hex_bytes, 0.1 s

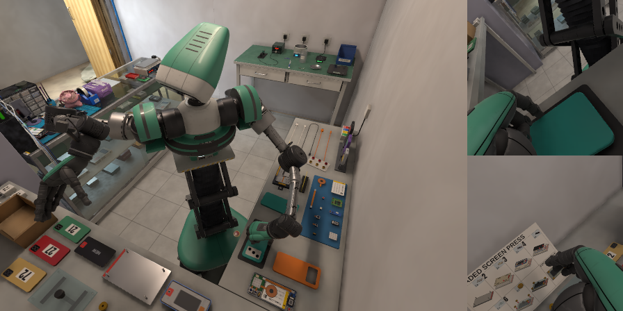R -433 485 337, 31 55 -78, -95 17 -26, 96, tips 15 -12 123, 21 106 124, 4 106 125, -13 107 122, -28 104 102. L 88 873 457, 3 100 0, 90 -3 -43, 49, tips 15 -5 124, 14 -92 125, 6 -45 63, -10 -43 56, -22 -42 51. Base. Camera 893, -1 68 74, 100 2 0

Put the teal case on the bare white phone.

800800800800800800000800800800800800800800800800800800800800800800800800800800800800A2080D85A8008007B3800800800800800800800800800800800800800
